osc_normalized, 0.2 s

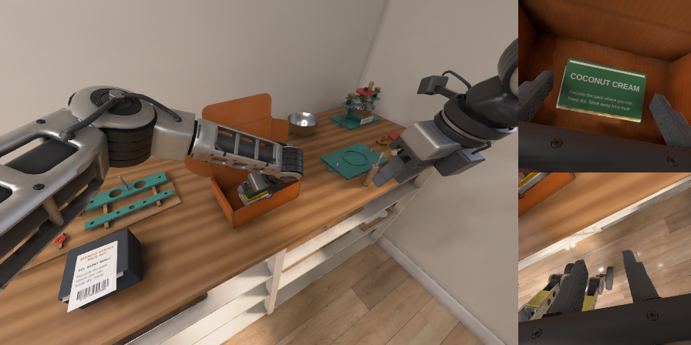R 373 -244 246, 25 14 -96, 27 -96 -7, 41. L 531 4 70, 51 31 -80, 52 -86 0, 110. Base. Head 0 42. Camera 124 0 483, 74 0 -67, 0 -100 0

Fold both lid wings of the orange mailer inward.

[0.000, 0.000, 0.000, 0.000, 0.000, 0.000, 0.26, -0.107, 0.057, 0.264, -0.013, 0.042, -0.099, -0.81, 0.000, 0.000, 0.000, 0.000, 0.000]
